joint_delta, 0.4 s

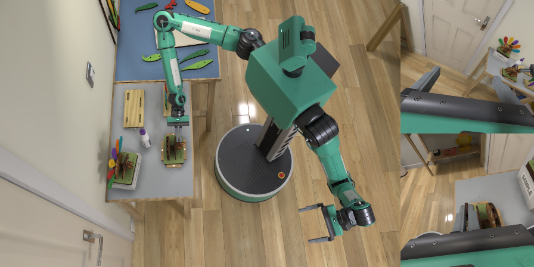R joints 94 52 -138 117 -50 -11 -54, 515 -148 157, 41 72 -56, 87 -49 1, 5. L joints -15 30 75 132 -84 98 -13, 316 521 403, 82 -35 -45, -29 -94 19, 110. Torso joints 791. Base. Camera 776 442 1734, -22 -33 -92, -85 53 1

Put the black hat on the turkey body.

R528488472511525490494515 L500501504501503502502500 T499 B500500500
